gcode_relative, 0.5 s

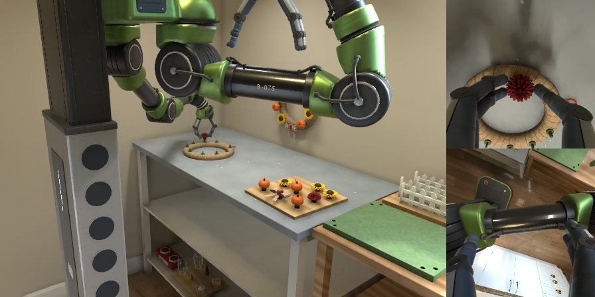R 173 -373 1351, -1 1 -100, 48 -88 -1, 126, tips 0 -75 146, 12 74 147, -12 74 147. L 650 608 862, 0 0 -100, 97 -26 0, 39, tips 0 29 145, 12 -27 147, -12 -27 147. Base. Camera -362 -985 1371, 55 78 -30, 82 -58 1

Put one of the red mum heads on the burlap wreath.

T2 G91 G1 X-0.3 Y-0.6 Z-2.6 A0.0 B0.0 C0.0 S37.2
